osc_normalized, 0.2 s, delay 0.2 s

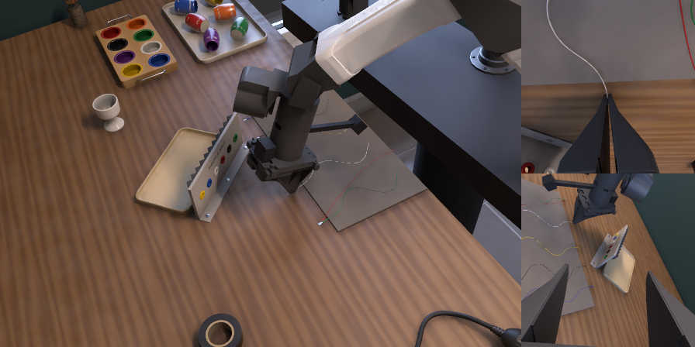R 216 -233 1013, 71 64 -31, 66 -45 60, 75. L 418 12 813, 35 -2 -94, 2 100 -1, 1. Camera 713 549 1547, -27 -61 -75, -86 50 -10

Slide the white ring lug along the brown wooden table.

[0.000, 0.000, 0.000, 0.000, 0.000, 0.000, -1.00, 0.091, -0.002, 0.003, -0.003, -0.003, 0.014, 1.00]
